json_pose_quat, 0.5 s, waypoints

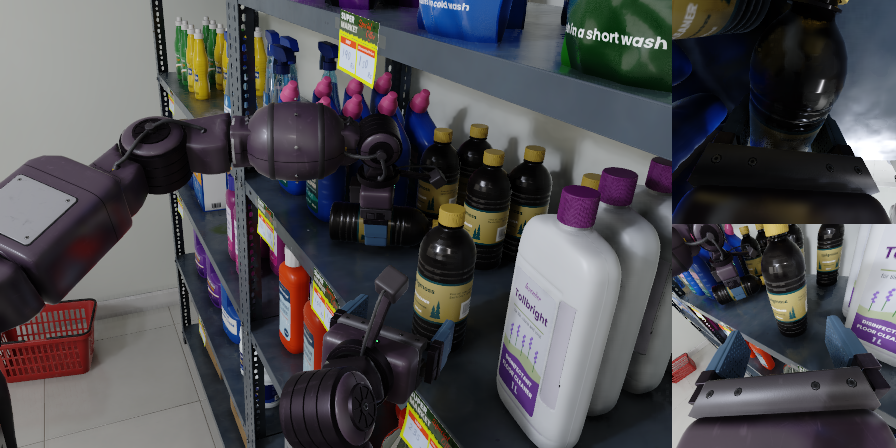R 563 4 99, 78 62 -8, 62 -79 0, 94. L 727 370 36, 15 18 -97, -52 -82 -23, 67. Camera 257 -483 492, 37 82 -43, 92 -40 3
{"right": {"position": [0.563, 0.004, 0.099], "rotation": [0.221, -0.693, -0.240, -0.642], "gripper": 0.094}, "left": {"position": [0.727, 0.370, 0.036], "rotation": [0.109, -0.954, 0.277, -0.048], "gripper": 0.067}}

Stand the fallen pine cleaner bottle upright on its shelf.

{"right": {"position": [0.562, 0.003, 0.100], "rotation": [0.224, -0.693, -0.238, -0.643]}, "left": {"position": [0.716, 0.352, 0.069], "rotation": [0.147, -0.957, 0.189, -0.167], "gripper": 0.061}}
